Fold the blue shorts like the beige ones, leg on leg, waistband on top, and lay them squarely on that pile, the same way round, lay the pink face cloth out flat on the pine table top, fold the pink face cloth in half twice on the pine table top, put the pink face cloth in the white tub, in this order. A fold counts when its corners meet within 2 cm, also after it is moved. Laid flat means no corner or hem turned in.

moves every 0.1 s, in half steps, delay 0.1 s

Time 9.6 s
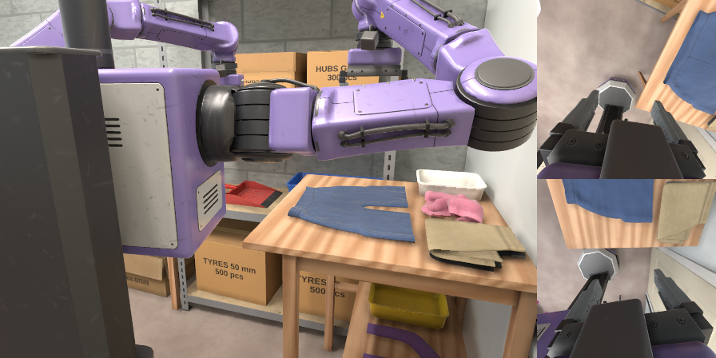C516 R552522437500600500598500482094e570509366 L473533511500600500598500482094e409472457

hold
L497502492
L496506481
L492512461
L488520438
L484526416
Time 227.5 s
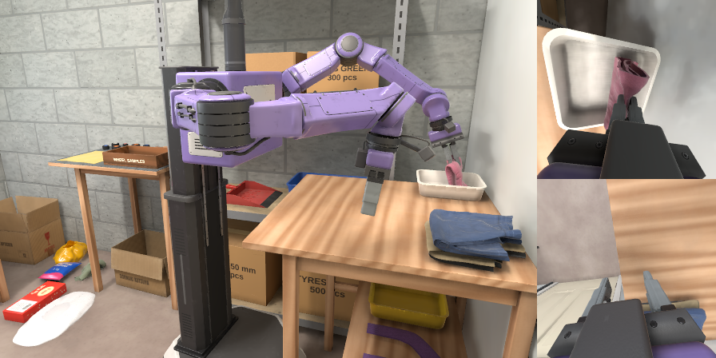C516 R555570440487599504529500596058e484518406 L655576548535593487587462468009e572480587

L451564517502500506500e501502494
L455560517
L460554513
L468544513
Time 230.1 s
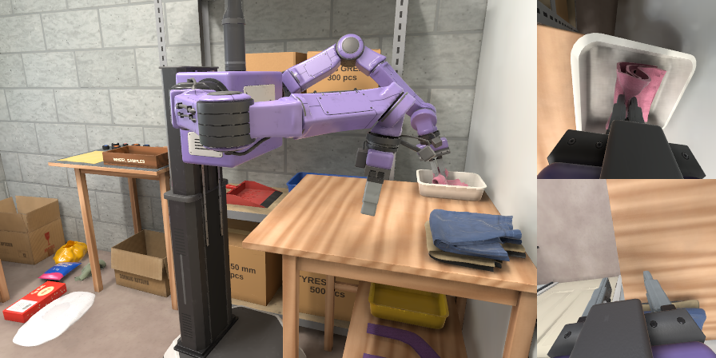C516 R555570440487599504529500596058e484518406 L648587551532594488588465468009e573481587

L523452491500500497500
L528446488499500496500
L532444487498498494500e492486496
L532446487e495492493
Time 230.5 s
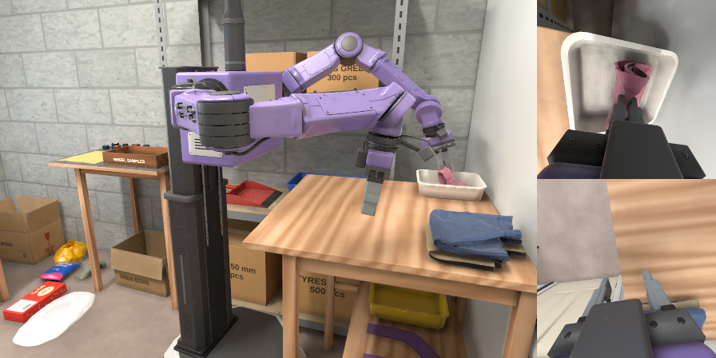C516 R555570440487599504529500596058e484518406 L651579549534593488587464467009e572480588

L531452488e497496492
L523462491e499498496
L517472493e500500497
Le499500498
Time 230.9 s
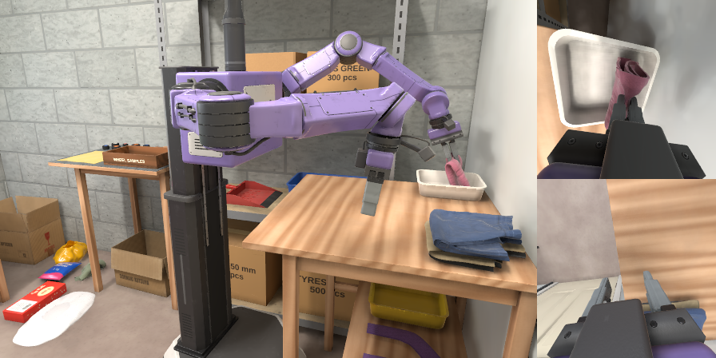C516 R555570440487599504529500596058e484518406 L656572548535593487587463468009e572479587

L504492499
hold
hold
hold
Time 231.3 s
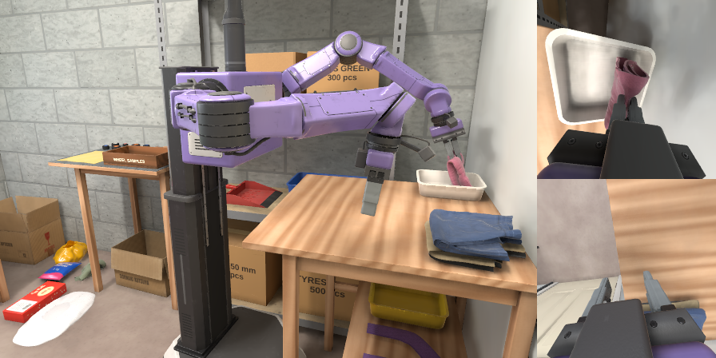C516 R555570440487599504529500596058e484518406 L657571548535593487587463468009e571479587

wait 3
L500508500
L500518500
L500526500499500498500
L498532501498500497500
L494536502497500495500
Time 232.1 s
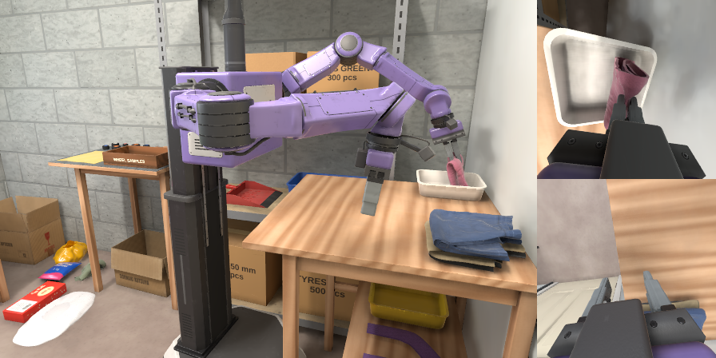C516 R555570440487599504529500596058e484518406 L657573548535593487587462468009e572480587

L491540504497500492500
L485542506496500491500
L480542507496500491500
L474542508495500489500
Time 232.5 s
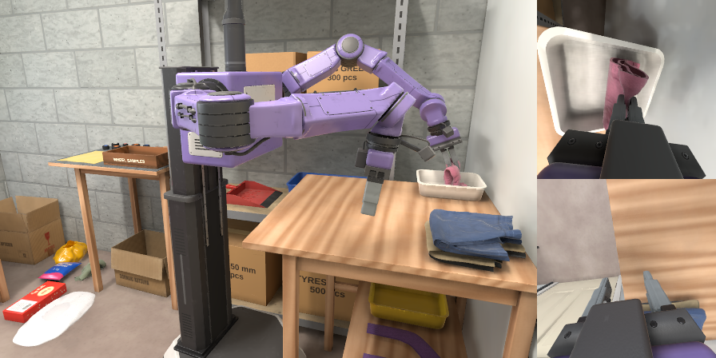C516 R555570440487599504529500596058e484518406 L656579548538591486586459468009e573481587

L473540510495500489500
L473534510495498489500
L474530508496498491500
L479522508497498492500
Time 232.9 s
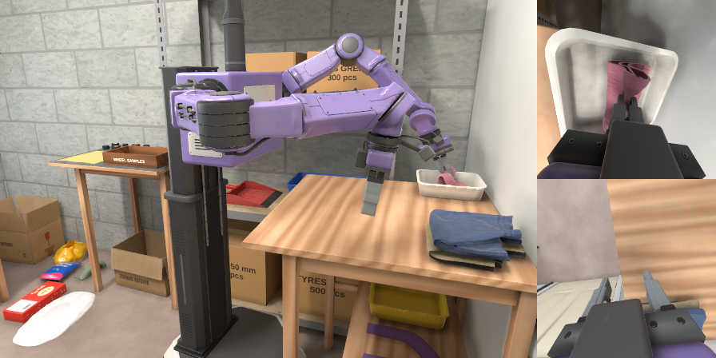C516 R555570440487599504529500596058e484518406 L652585549543589484583454469009e572480586

L483518507498500494500
L489510505
hold
hold
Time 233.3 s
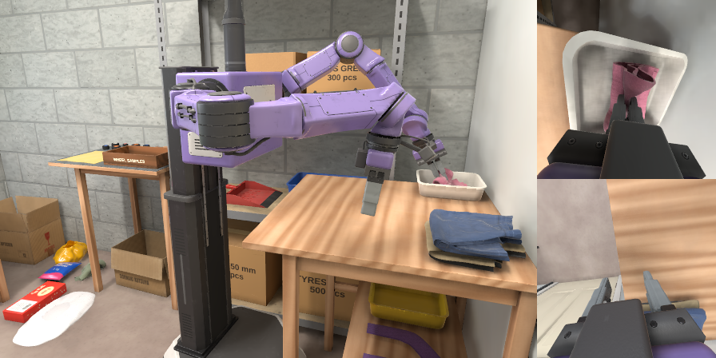C516 R555570440487599504529500596058e484518406 L649588550546587483582451470009e571479583

L500502500499500498500
hold
hold
hold
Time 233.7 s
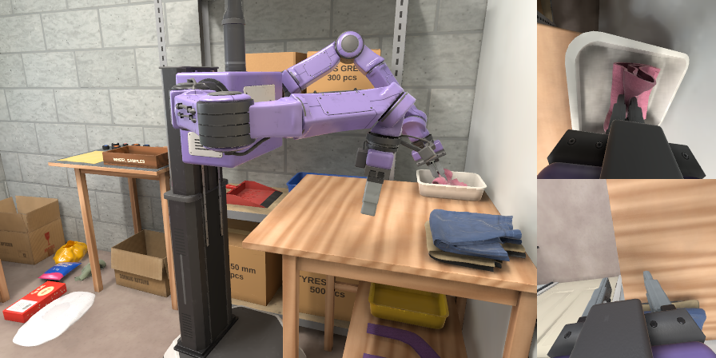C516 R555570440487599504529500596058e484518406 L649589550546587483582450470009e571479583

L503488500500500500500
L506476498501500502500
L512460496502502503500e494488516
L517452493501504504500
L523442491502506506500
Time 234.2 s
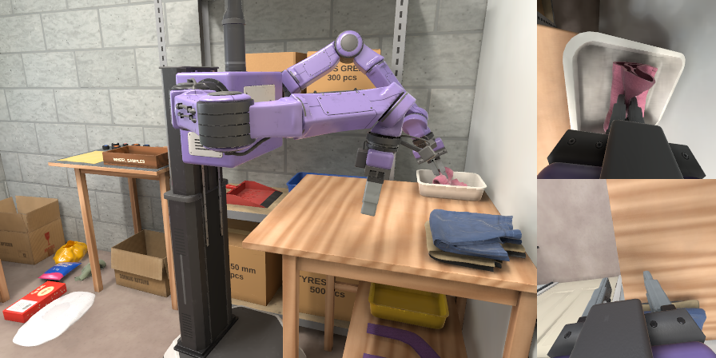C516 R555570440487599504529500596058e484518406 L649586550545587483582451469009e571478585

L527440490502510506500
L531440488503516505500
L532442487502520503500
L535448487501524502500
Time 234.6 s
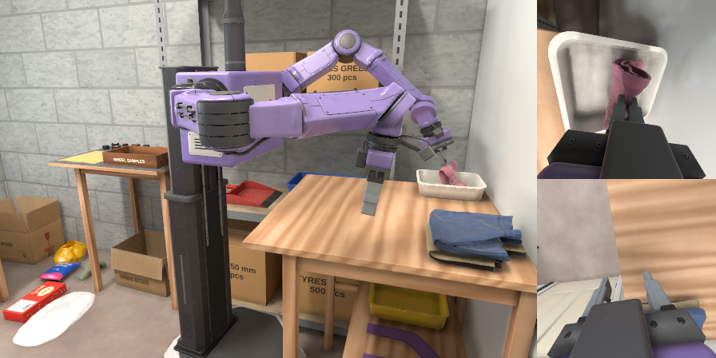C516 R555570440487599504529500596058e484518406 L653577549542589482582455465009e571478590

L538458488501526502500
L535472490500524500500
L530482491500522500500
L521490492499518498500
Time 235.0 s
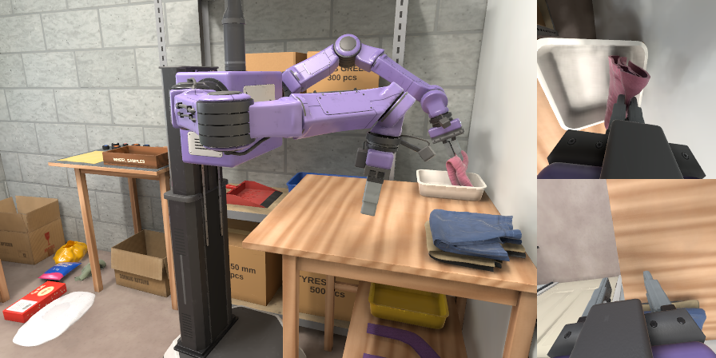C516 R555570440487599504529500596058e484518406 L659570547538590478578456455009e572482594

L514494495499514498500
hold
hold
hold
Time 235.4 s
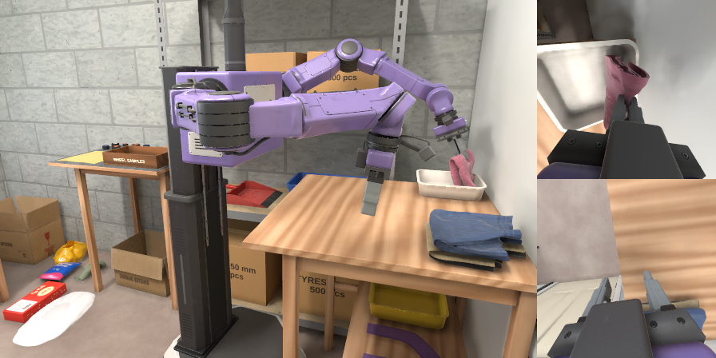C516 R555570440487599504529500596058e484518406 L661569546536590474574456449009e574485596

hold
hold
L500500500
hold
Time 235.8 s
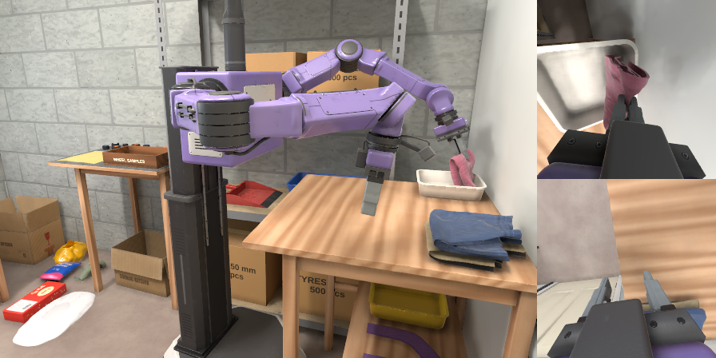C516 R555570440487599504529500596058e484518406 L662569546536590474573455449009e574485596

hold
L500508500507500503500
L500518500512500506500
L497528500514500510500
L497534500514500510500e510514459
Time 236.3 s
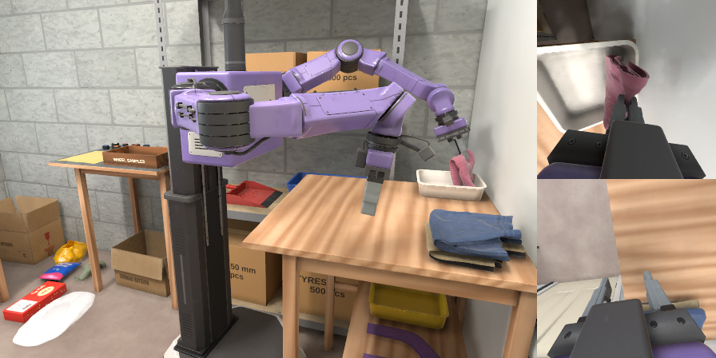C516 R555570440487599504529500596058e484518406 L662570546535591476574457448009e574485595

L494536502512498506500
L491540504511498505500
L485540506
L478542511506496501500
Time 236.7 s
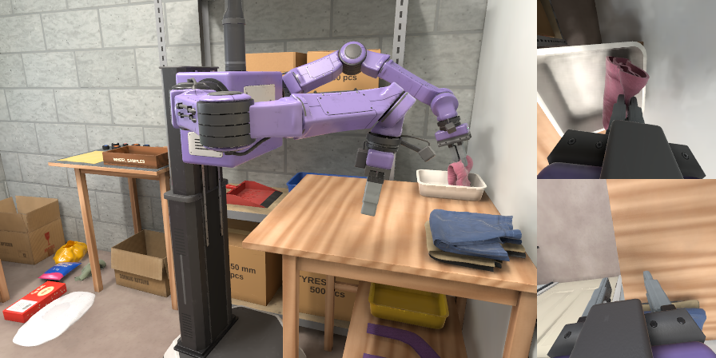C516 R555570440487599504529500596058e484518406 L661576546532593482576464446009e576487589

L472542515
L467540516500496497500
L463536517499496496500
L461532518499496496500
